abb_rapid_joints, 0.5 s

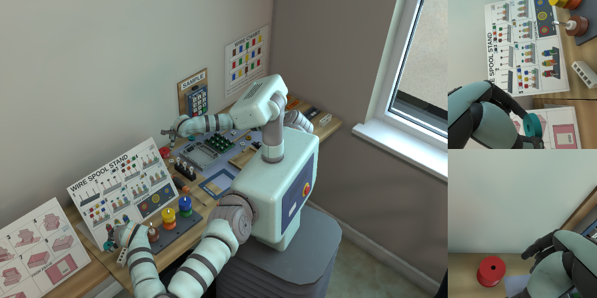R joints 50 40 -47 83 49 -96 133, 611 -238 109, 24 19 -95, 61 -79 0, 43, tips 12 1 105, 12 77 106, 5 37 62. L joints -23 89 16 136 60 -47 7, 391 373 233, 46 39 -80, -64 76 0, 17, tips 12 -18 105, 13 -60 105, 6 -37 56. Torso joints 289. Base. Camera -379 940 1441, 39 -63 -67, -85 -52 0
T_ROB_R: MoveAbsJ [50.4,39.7,-46.8,83.4,49.4,-96.1,133.3], vmax, fine, tool0;
T_ROB_R: g_MoveTo 43.1;
T_ROB_R: Set_thumb [12.4,1.5,104.6];
T_ROB_R: Set_index [12.4,77.4,105.6];
T_ROB_R: Set_middle [5.0,36.9,62.3];
T_ROB_L: MoveAbsJ [-23.2,88.9,15.6,136.2,60.3,-47.1,7.5], vmax, fine, tool0;
T_ROB_L: g_MoveTo 17.4;
T_ROB_L: Set_thumb [12.4,-18.2,105.1];
T_ROB_L: Set_index [12.5,-59.7,105.5];
T_ROB_L: Set_middle [5.6,-36.7,56.0];
Set_torso [288.7];
Set_base [0.0,0.0,0.0];

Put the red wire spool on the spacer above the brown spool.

T_ROB_R: MoveAbsJ [56.1,28.6,-49.7,55.3,40.0,-80.9,130.7], vmax, fine, tool0;
T_ROB_R: g_MoveTo 43.0;
T_ROB_R: Set_thumb [12.4,1.8,104.6];
T_ROB_R: Set_index [12.4,77.6,105.6];
T_ROB_R: Set_middle [5.0,36.9,61.5];
T_ROB_L: MoveAbsJ [-23.4,88.8,15.8,136.4,60.3,-47.2,7.4], vmax, fine, tool0;
T_ROB_L: g_MoveTo 2.5;
T_ROB_L: Set_thumb [13.0,-24.3,104.3];
T_ROB_L: Set_index [13.2,-53.3,104.3];
T_ROB_L: Set_middle [5.6,-36.7,56.1];
